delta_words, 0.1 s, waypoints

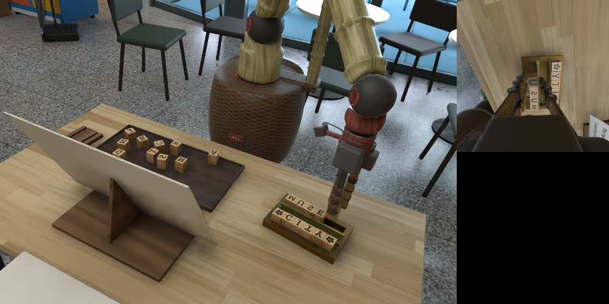R 294 576 617, 0 100 0, -59 0 -81, 25. Base. Camera 668, 4 59 81, 100 -7 0

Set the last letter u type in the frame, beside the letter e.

R down 15 tipaway 0 close 25 B500501501
